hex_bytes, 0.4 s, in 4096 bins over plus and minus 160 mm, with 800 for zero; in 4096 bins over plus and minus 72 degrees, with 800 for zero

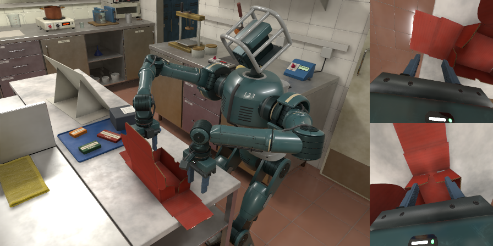R -133 670 937, 3 100 -5, 80 0 60, 66. L 63 657 731, -1 100 0, -66 -1 75, 55. Base. Camera 751, 2 50 87, 100 -3 0

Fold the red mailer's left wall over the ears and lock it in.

80080080080080080063B8A93C395581B80A84380E800800800
